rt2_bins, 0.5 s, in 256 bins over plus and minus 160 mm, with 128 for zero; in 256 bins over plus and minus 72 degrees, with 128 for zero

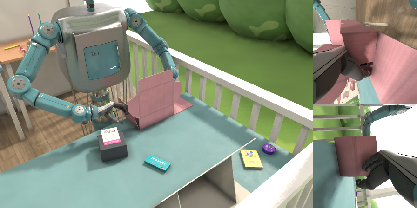R 439 -64 855, 54 60 -59, -40 80 45, 38, tips 15 20 124, 21 73 126, 4 73 125. L 431 239 778, 70 -2 -72, 3 100 0, 0, tips 15 -37 124, 21 -50 125, 4 -53 125. Base. Camera 1408 -536 1628, -69 48 -55, 58 81 -2

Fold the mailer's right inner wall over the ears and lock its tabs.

0 128 173 127 126 128 127 153 128 128 128 128 128 128 128 128 128 128 128 128 128 128 128 255 128 128 128 128 128 128 128 129 127 128 128 128
